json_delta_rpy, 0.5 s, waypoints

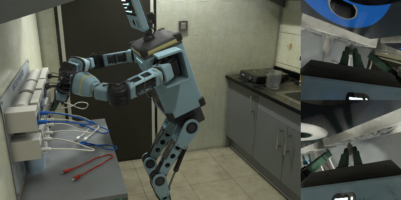R 645 31 983, 43 30 -85, -1 -94 -34, 14. L 649 128 987, 46 -30 -84, 0 -94 34, 14. Base. Camera 525 1756 1532, -23 -92 -31, -97 25 -1

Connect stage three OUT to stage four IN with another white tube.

{"right": {"position": {"x": 24.3, "y": -0.5, "z": -1.3}, "rotation": {"roll": 0.3, "pitch": -2.3, "yaw": -0.6}, "grip": 0.00}, "left": {"position": {"x": 22.8, "y": 0.1, "z": -0.3}, "rotation": {"roll": -0.6, "pitch": -1.8, "yaw": 0.5}, "grip": 0.00}, "base": {"forward": 0.1, "left": 0.0, "turn_left": 0.0}}
